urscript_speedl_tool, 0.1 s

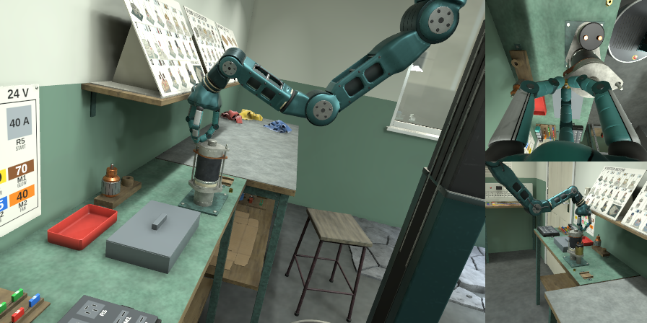R -90 249 931, -5 100 1, 78 5 -63, 7, tips 0 -12 152, 10 6 152, -10 6 152. Base. Camera 462, 6 31 95, 98 -18 0

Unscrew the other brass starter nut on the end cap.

speedl(in_tool([0.002, -0.003, 0.001, 0.03, 0.03, -0.75]), a=5)
rq_move(229)
set_thumb([0.000, 0.000, 0.000])
set_index([0.000, 0.000, 0.000])
set_middle([0.000, 0.000, 0.000])
set_base([0.000, 0.000, 0.00])
